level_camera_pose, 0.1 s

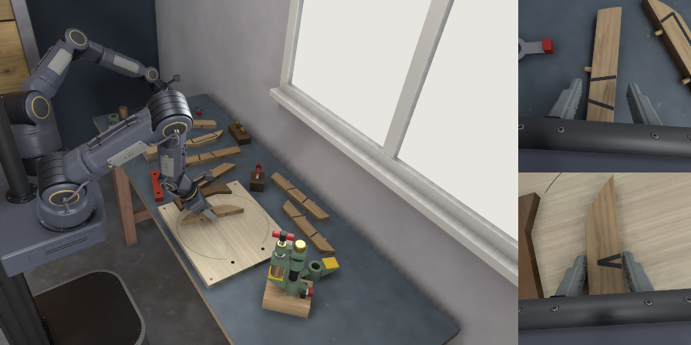R -80 982 1023, 53 82 21, 37 0 -93, 46. L -264 953 1616, 59 80 7, 12 0 -99, 56. Base. Camera 1020, 5 61 79, 100 -9 0
R480745506553582521537500407046 L434738654559580507512500401056 B500500500

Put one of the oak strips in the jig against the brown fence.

R480745506553582521537500407006
